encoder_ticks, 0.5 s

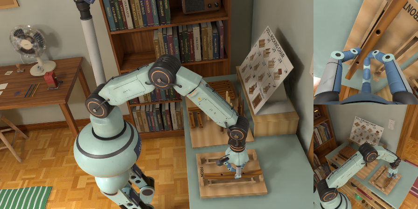R joints 21 50 82 -1 45 -111, 540 -224 87, -3 -3 -100, -1 100 -3, 12, tips 0 -21 147, 6 8 144, -7 8 144. Torso joints 320. Base. Camera 379 -1042 1165, -11 77 -63, 99 2 -15
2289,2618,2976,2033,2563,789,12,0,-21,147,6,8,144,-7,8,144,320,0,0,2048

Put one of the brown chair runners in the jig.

2277,2632,3000,1995,2516,831,0,0,-7,141,0,-1,139,-1,0,139,320,0,0,2048
